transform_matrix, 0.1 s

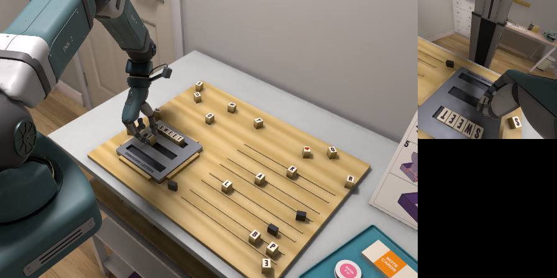R 474 218 859, 16 -37 -92, -98 1 -18, 8, tips 15 31 124, 16 64 126, 6 44 69. Base. Camera -41 -484 1627, 54 50 -68, 67 -74 -1
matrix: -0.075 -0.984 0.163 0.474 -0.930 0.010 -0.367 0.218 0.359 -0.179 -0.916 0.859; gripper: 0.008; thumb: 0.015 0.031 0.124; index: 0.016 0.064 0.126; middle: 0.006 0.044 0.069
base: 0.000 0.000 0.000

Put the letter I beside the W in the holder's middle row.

matrix: -0.055 -0.994 0.095 0.475 -0.911 0.011 -0.411 0.219 0.408 -0.109 -0.906 0.852; gripper: 0.000; thumb: 0.015 0.036 0.123; index: 0.015 0.059 0.124
